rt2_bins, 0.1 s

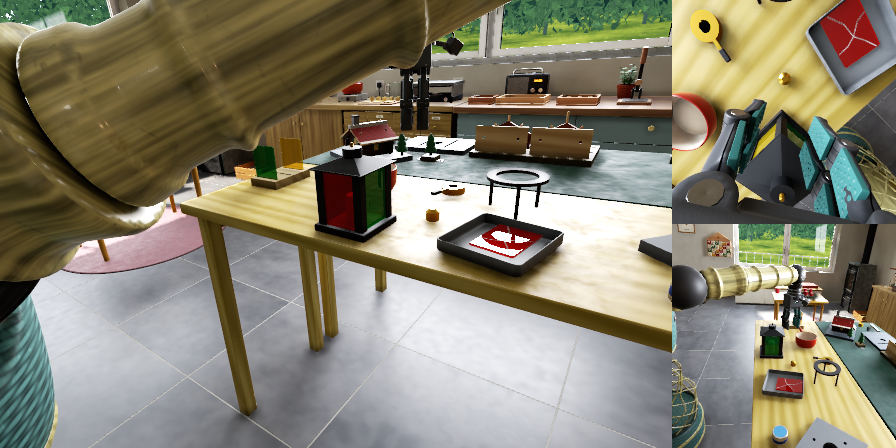R 749 -406 217, 0 0 -100, -98 -18 0, 50. Camera -37 -575 334, 84 38 -38, 38 -92 -7

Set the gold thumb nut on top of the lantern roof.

0 132 120 113 128 128 146 142
